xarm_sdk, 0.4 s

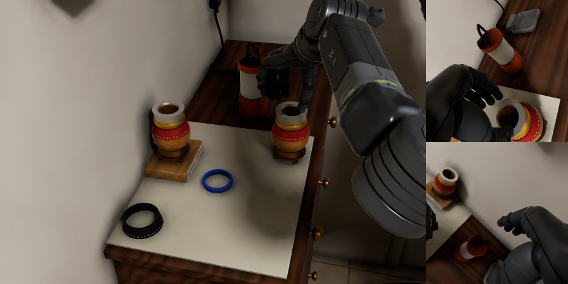R 404 -165 307, 0 0 -100, 100 0 0, 96, tips 15 -12 123, 21 106 124, 4 106 125, -13 107 122, -28 104 102. L 412 -32 138, 1 -1 -100, -57 82 -1, 39, tips 15 -20 125, 21 -74 126, 4 -74 126, -12 -75 122, -27 -77 109. Camera 466 739 622, 10 -79 -60, -99 -9 -5
right.set_servo_cartesian([404.3, -164.8, 306.6, -179.9, 0.0, 90.0])
right.set_gripper_position(850)
right.move_thumb(14.9, -12.0, 123.1)
right.move_index(21.1, 105.6, 124.2)
right.move_middle(3.9, 106.3, 125.3)
right.move_ring(-12.6, 106.7, 121.6)
right.move_little(-28.2, 104.3, 102.2)
left.set_servo_cartesian([412.0, -31.8, 137.9, -179.3, 0.1, -144.9])
left.set_gripper_position(346)
left.move_thumb(15.3, -20.0, 124.8)
left.move_index(20.8, -73.9, 125.6)
left.move_middle(3.9, -74.2, 125.5)
left.move_ring(-12.4, -74.9, 121.8)
left.move_little(-27.2, -76.5, 109.2)

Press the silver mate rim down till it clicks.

right.set_servo_cartesian([404.8, -165.0, 306.1, -179.9, 0.0, 90.0])
left.set_servo_cartesian([410.1, -20.7, 149.8, -179.2, 0.1, -144.9])
left.set_gripper_position(437)
left.move_thumb(15.3, -13.0, 124.9)
left.move_index(20.7, -80.6, 125.6)
left.move_middle(3.8, -80.9, 125.6)
left.move_ring(-12.4, -81.2, 121.8)
left.move_little(-27.1, -83.3, 109.2)
